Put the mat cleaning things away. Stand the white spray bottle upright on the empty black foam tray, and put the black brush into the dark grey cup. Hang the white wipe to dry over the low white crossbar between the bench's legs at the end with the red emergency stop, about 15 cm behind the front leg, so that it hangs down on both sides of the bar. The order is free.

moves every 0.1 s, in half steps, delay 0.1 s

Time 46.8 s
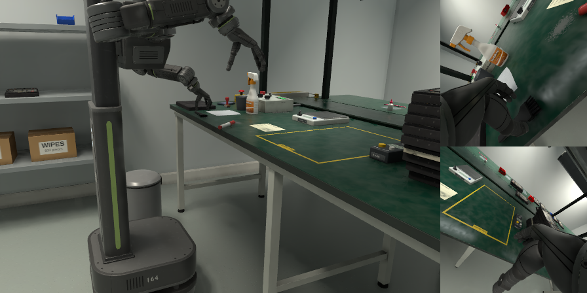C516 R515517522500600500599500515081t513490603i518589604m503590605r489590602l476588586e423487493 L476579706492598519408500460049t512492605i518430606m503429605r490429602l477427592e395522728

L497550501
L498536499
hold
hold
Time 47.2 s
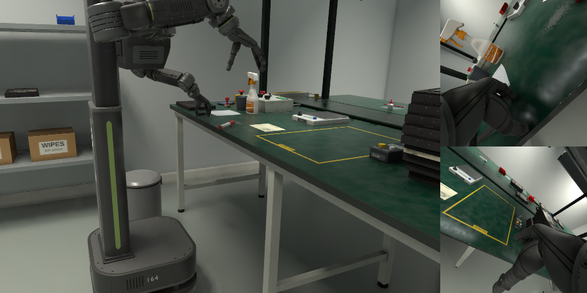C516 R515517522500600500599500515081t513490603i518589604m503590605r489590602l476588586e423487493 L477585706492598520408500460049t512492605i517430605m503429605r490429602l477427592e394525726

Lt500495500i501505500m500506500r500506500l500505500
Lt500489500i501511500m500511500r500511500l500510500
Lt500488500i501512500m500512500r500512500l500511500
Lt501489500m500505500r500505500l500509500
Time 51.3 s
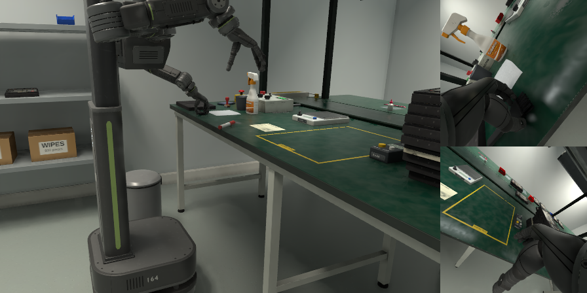C516 R515517521500600501599500515081t513490603i518589604m503590605r489590602l476588586e423487493 L474585721496598520404501474036t512484605i517432606m503438606r490440602l476439592e388514731

Lt502480494i500512498m500508497
Lt503468488i500519496m500511496l500499500
Lm501513496r500504499
Lt501471489i500519496m501517495r501508498l500502500
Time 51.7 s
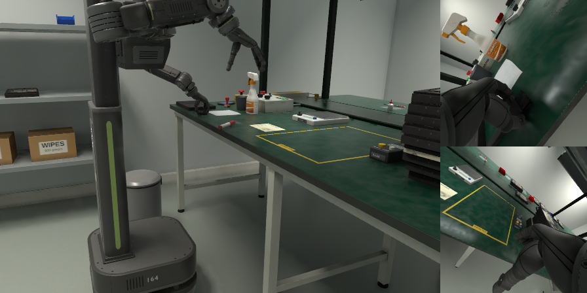C516 R515517521500600501599500515081t513490603i518589604m503590605r489590602l476588586e423487493 L474585721496598520404501474030t514478603i517434605m502437606r489440603l477440592e388514731

Lt500472489i500520496m501518494
Lm501518494
Lt499471488l500501500
L494510500
hold
L496504501
L496482505
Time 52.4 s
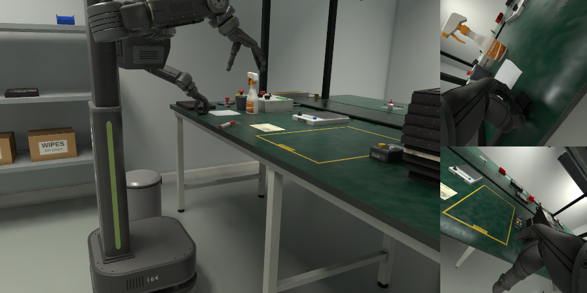C516 R515517521500600501599500515081t513490603i518589604m503590605r489590602l476588586e423487493 L474585721496598520404501474030t515479604i517436605m503438606r490443602l477442592e388514731

L504458514496498501500
L522430533487490495500t498470488i500516496r500504499
L540414548478484490500t497477493i500511498m501513496r500502500
L553414559469478485500t496480494i500509498m501512496
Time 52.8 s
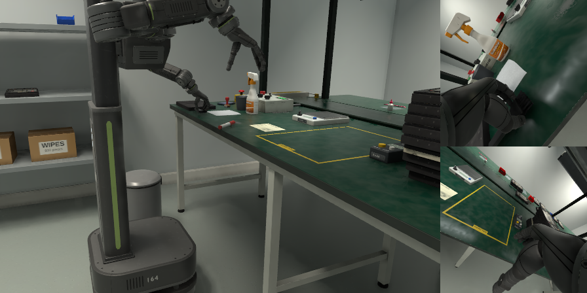C516 R515516522500600500599500515081t513490603i518589604m503590605r489590602l476588586e423487493 L475581723495598518404500472030t514480604i517437605m503439606r490444602l477442592e388511732

L562420566465474484500t497481494i500508498
L565426567462474480500t499481494i500507499
L565428567462472480500t501479494
L565430567463472479500t502477493i500507499r500504499
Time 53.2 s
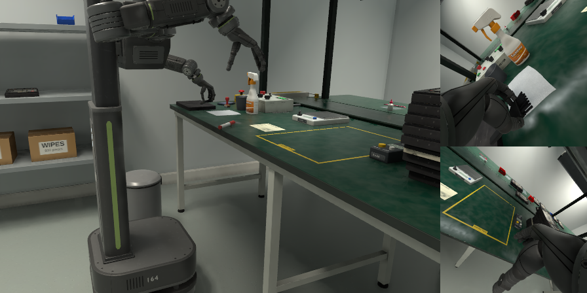C516 R515517522500600500599500515081t513490603i518589604m503590605r489590602l476588586e423487493 L484569732501600501408502461031t510482604i517438605m503439606r490443602l477442592e390506735

L566434566464472477500i500508499m500513496
L567438562464474477500t502476493
L571440559464474475500e540510501
L571444557466474475500
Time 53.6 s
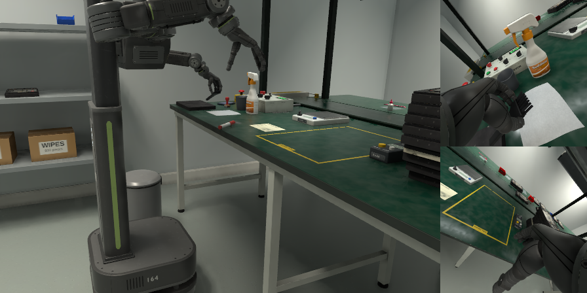C516 R515517522500600500599500515081t513490603i518589604m503590605r489590602l476588586e423487493 L495559741514597482415502447030t510482604i518438605m503439606r489443602l477442592e394506735

L573446553467474474500t502474492i500510498m501514495
L574450549468474472500t503471490i500512497m501515495r500504499
L575454546468474470500t504467487i500514496m501516494r500505499
L576460544468474470500
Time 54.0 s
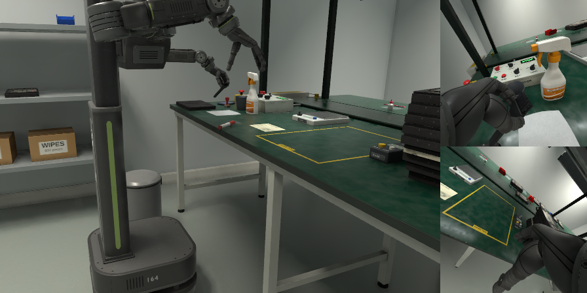C516 R515517522500600500599500515081t513490603i518589604m503590605r489590602l476588586e423487493 L507550749529590468423502436030t511481604i518438605m503439606r489443602l477442592e402509735

L577462540471474469500
L580464539471474469500i499514497r501504499
L581466535471474467500t502468488i499513497r501503499
L579468534471474467500t502470489i499512497m501515494
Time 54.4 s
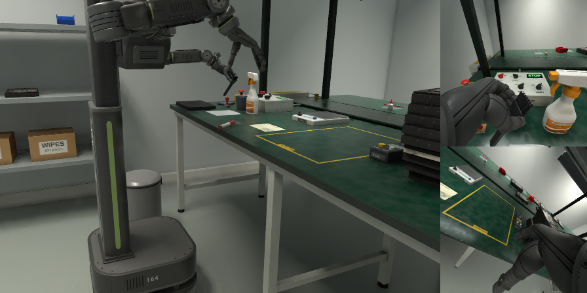C516 R515517522500600500599500515081t513490603i518589604m503590605r489590602l476588586e423487493 L519544756548577458433502426030t512481604i518438605m503439606r489444602l477442592e411513733

L576470531475474470500t502472490
L565476527478478473500t501473491i500511498m501514495
L550482520484482479500
L530488513t501473491i500510498
